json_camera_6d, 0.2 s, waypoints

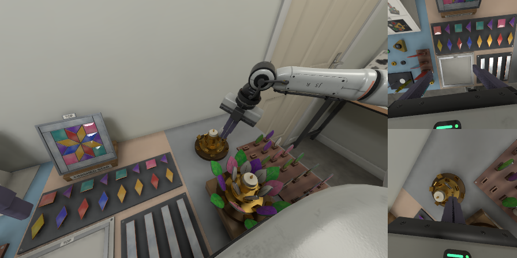R 128 23 538, -21 64 74, 81 54 -23, 2. L -366 164 205, 0 75 66, 90 -29 34, 128. Base. Camera 478, 0 -75 -66
{"right": {"position": [0.128, 0.023, 0.538], "rotation": [0.549, -0.550, 0.629, 0.809, 0.539, -0.235], "gripper": 0.002}, "left": {"position": [-0.366, 0.164, 0.205], "rotation": [-0.446, -0.589, 0.674, 0.895, -0.294, 0.335], "gripper": 0.128}, "base": [0.000, 0.000, 0.000]}

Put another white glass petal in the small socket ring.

{"right": {"position": [0.127, 0.027, 0.542], "rotation": [0.549, -0.550, 0.629, 0.808, 0.540, -0.234], "gripper": 0.000}, "left": {"position": [-0.366, 0.164, 0.205], "rotation": [-0.446, -0.589, 0.674, 0.895, -0.294, 0.336], "gripper": 0.128}, "base": [0.000, 0.000, 0.000]}
